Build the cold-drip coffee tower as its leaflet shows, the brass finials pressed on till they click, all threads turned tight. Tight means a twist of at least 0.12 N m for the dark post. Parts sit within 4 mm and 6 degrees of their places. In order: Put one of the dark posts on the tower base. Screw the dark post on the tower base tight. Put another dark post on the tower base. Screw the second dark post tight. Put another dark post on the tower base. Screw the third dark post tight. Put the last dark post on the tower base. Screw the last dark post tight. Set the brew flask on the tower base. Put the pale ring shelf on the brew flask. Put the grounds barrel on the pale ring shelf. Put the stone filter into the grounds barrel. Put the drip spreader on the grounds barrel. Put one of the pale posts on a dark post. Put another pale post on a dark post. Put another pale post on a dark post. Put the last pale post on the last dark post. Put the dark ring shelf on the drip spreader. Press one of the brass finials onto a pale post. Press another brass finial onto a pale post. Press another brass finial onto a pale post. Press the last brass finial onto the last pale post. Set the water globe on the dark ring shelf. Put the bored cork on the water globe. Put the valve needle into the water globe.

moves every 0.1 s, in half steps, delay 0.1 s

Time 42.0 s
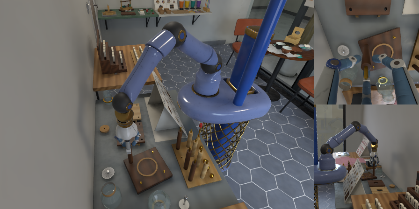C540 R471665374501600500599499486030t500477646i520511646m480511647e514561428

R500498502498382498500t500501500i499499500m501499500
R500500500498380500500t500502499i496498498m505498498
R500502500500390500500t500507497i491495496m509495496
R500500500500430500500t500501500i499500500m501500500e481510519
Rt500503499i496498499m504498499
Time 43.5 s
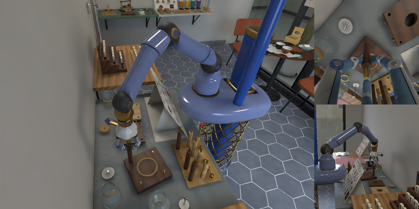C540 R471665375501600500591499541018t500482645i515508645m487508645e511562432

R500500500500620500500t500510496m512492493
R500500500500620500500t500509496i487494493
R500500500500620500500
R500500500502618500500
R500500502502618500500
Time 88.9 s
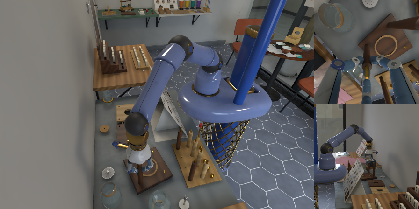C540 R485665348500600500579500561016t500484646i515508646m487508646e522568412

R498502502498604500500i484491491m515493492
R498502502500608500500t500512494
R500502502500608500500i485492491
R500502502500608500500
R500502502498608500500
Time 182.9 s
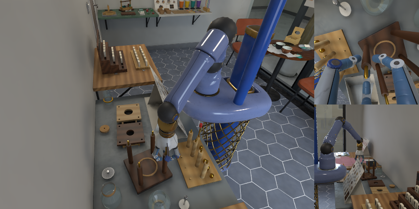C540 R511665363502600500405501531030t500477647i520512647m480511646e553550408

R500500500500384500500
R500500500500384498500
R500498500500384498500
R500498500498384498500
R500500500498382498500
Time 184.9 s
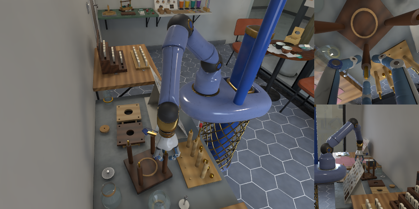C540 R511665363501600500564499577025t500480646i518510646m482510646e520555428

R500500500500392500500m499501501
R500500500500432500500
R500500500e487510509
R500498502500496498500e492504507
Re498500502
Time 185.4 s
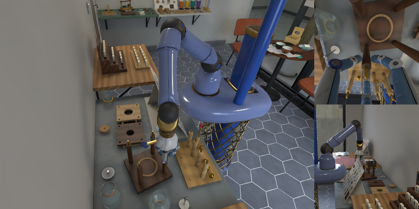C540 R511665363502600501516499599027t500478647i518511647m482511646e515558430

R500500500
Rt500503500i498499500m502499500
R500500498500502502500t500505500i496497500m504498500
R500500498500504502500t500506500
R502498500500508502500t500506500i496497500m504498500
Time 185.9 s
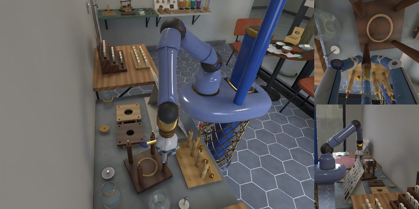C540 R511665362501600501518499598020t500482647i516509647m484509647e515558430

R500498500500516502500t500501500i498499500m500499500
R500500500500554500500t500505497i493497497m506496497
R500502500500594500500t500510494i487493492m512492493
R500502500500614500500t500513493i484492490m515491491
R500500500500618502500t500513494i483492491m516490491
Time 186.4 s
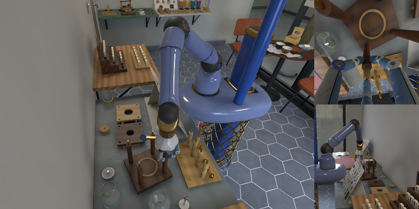C540 R511665362501600500570499571017t500484646i514507646m485509646e520555427

R502500500500618502500
R500500500500618500500
R500500500500618500500t500512494
R500500500500616500500
R500500500500618502500
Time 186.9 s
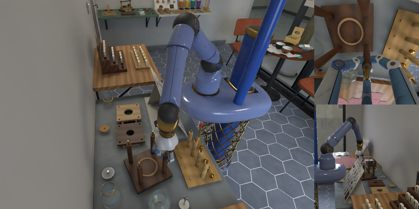C540 R511665362501600500596499471016t500484646i514507646m486509646e528551423

R500500500500618500500
R500500498500616500500
R500500498500616500500
R500500500502618500500i483494490m514490491
R500500500500618500500
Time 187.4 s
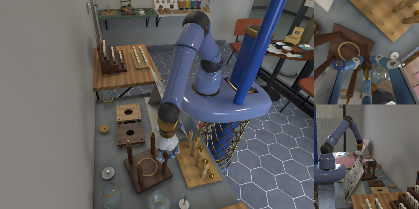C540 R511665362501600500518500402016t500484646i514507646m486509646e536549418

R500500500500618502500
R498500500500616502500
R498500498500616500500
R498500500500618500500
R498500500500618500500e538504477
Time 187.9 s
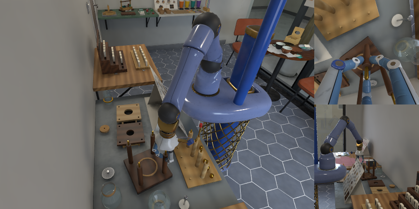C540 R511666362501600500421501438016t500484646i514507646m486509646e544549413

R498500500500618502500
R500500500500618502500
R500500500500618502500
R500500500500616500500
R500500502500616502500
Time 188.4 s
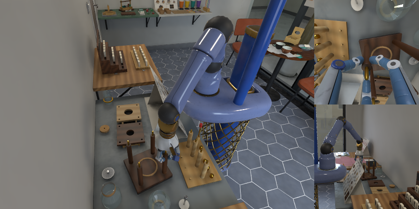C540 R511666362501600500409501541016t500484646i514507646m485509646e553551407

R500500502500618502500
R500500502500618502500
R500500502500616500500
R500500502500618500500i483494491m515490491
R500500500500618502500
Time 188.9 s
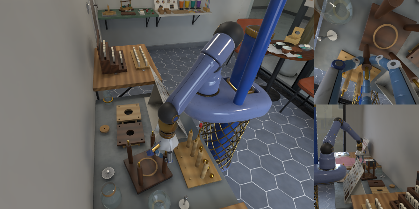C540 R511666362501600500494500600016t500485646i514508646m485509646e561554403

R502500500500616502500
R502500500500616502500
R502500500500610500500
R502500500500570500500
hold
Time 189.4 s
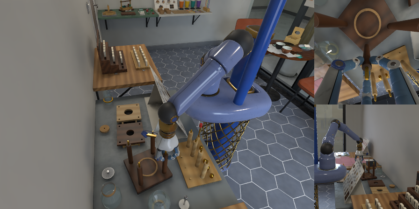C540 R511666362501600500578499563016t500485646i514508646m485509646e568559398

hold
hold
R502500500500496500500t500506497i491497496m508495496
R502498500502492500500t500499500i499500500m501500500
R502498500502486500500i501500500m499500500
R500498500500478498500t500499500i501501500m499501500
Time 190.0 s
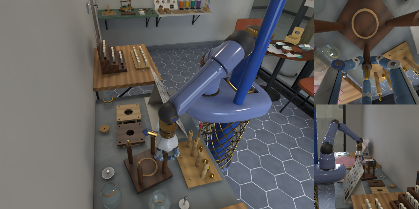C540 R511666362501600501577499564019t500483646i515508646m485509646e568559398

R500498502500444498500t500499500i501501500m498501500
R498496502500408500500t500498500i502501500m498502500
R500496502500390500500t500497499i503501499m497502499e477482516
R500498502500388498500i502501499m499501499
R500500500500388498500t500497500i502501500m498501500
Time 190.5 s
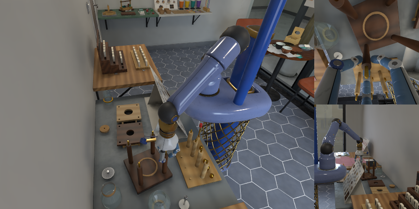C540 R511665363501600501517499599025t500480646i518510646m482511646e563555402

R498500500500386498500i502501501
R500498500500386498500
R500498500498388498500m499500501
R500498500498388498500
R498500500500388500500i500501500
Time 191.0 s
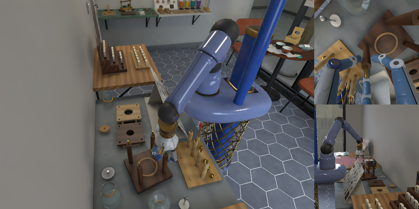C540 R511665363501600501423501564029t500478646i520511647m480511646e554551407

R498500500500388500500t500499500
R500500500500388498500
R500498502500388498500
R500498500500388498500e475496514
R500500500500386498500
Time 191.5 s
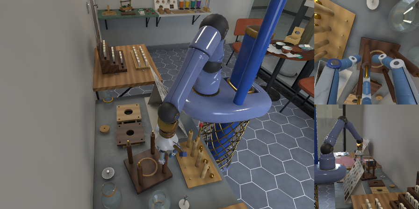C540 R511665363501600501406501466030t500477646i519512647m480511647e546549412

R500500500500386498500
R500500502500388498500
R500498502500388498500
R500500500500388498500
R500500500500388500500
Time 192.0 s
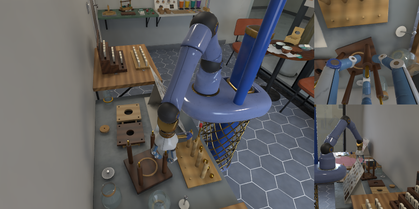C540 R511665363501600501483501401030t500477646i519512647m480511647e538549417

R500500500500388500500
R500498500500386498500
R500500500500388498500
R500500500498388498500t500502500i499499500m501500500
R500500502500388498500t500503499i496497498m504498498
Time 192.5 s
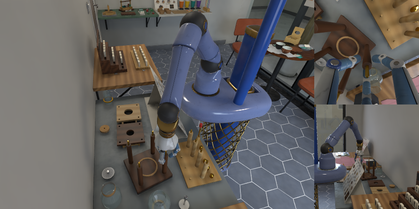C540 R511665363501600501577500436030t500477646i519512647m480511647e530550421

R498498502500386500500t500501500i499499500m501499500e475508516
R500500500498386498500t500502499i496497498m505497498
R502500500500394498500t500506498i492495497m509495497
R500500500500434500500t500501500i499499500m501500500
Rt500498501i503502501m497502501
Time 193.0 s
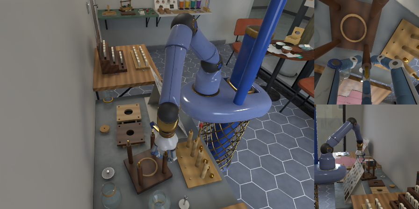C540 R511665363501600501596499529020t500482645i515508645m484508645e523553425

Rt500496502i505503502m497503502
R498500502500500500500
Ri502501501m499501501
hold
Rt500503500i497498500m504498499
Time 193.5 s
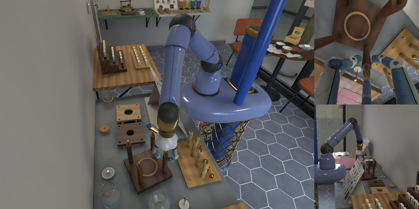C540 R511665363501600501594499533028t500478647i519511647m481511647e523553425

R502500498498502500500t500505500i495497500m506497499
R502502498498504498500t500505500
R502502500500508498500t500505500i495497500m505497500
R500500502500516500500t500501500i499499500m501499500
R500500500500552502500t500509496i489494494m511493494
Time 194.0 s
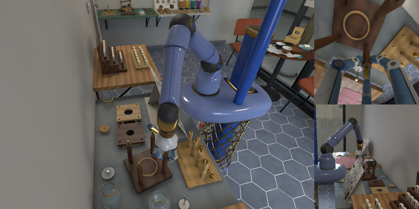C540 R511665362501600500596499527019t500482647i515508648m485509647e523553425

R500502500500590500500t500517491i479488486m521487486
R500502500500610500500t500523487i472485480m527483480
R500500500502614500500i473486481
R500500500502616500500t500521488m525483481
R500500500502614500500
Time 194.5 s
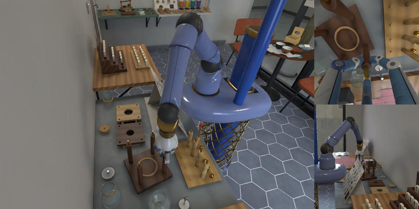C540 R511666362501600500577499437016t500484646i514507646m487509646e531550421

R500500500500614500500
R500500500500614500500
R500500502502614500500
R500500500502614500500e538498477
R500500500502614502500
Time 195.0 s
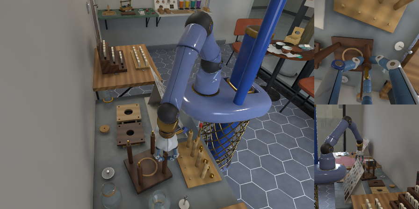C540 R511666362502600500483500401016t500484646i514507646m487509646e539549416

R500500500500614502500
R500500500500614500500
R500500502500614500500i474487482m524482481
R500500500500612500500
R500500500502614500500
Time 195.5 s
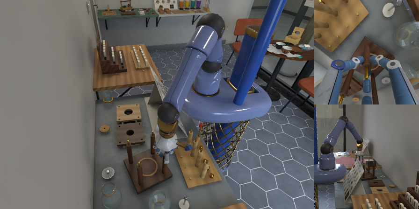C540 R511666362501600500406501466016t500484646i514507646m487509646e547550411

R500500500502614500500
R500500500500610502500
R502498502500588502500
R500498500500566500500
R500500500500554500500
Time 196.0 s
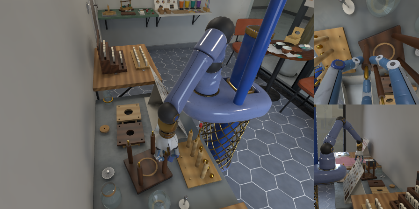C540 R511666362501600500414501551016t500484646i513507646m487509646e554551407

R502500500500550500500
R502498500500550500500
R500498500500550500500
R500500500500550500500
R500500500502552500500
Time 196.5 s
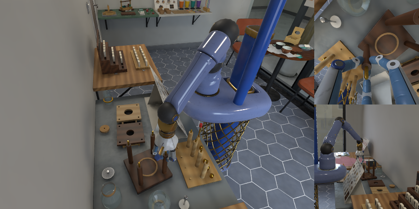C540 R511666362502600500447501585016t500484646i514507646m487509646e557552405

R502498500502552500500i474488482m523481481
R500498500500552502500
R500498500500552502500i472490482m522479481
R500498500500552500500
R500498500500552500500t500521488i471492482m520477482
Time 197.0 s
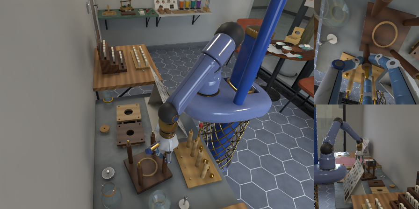C540 R511666362501600500492500600016t500485646i516504646m489511645e561554403

R500498500500550500500i470493482
R500498500500538500500e517510489
R500498500500524500500i469495482m519475482
R500500500500492500500i469496482m518473481e494496504
Ri470497483
